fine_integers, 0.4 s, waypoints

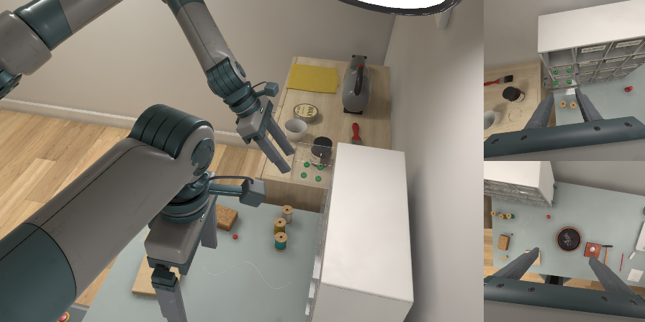R 600 -36 193, 0 0 -100, 0 -100 0, 128. L 668 425 34, 57 0 -82, 0 -100 0, 55. Camera 750 -330 726, -18 71 -68, 97 24 -1
59960,-3574,19256,31395,1,2,12800,66837,42520,3355,-29952,-21,-9413,5540

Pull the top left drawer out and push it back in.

60260,-3544,19119,31406,-9,-17,12800,75846,42573,3289,-29966,-27,-9422,4500
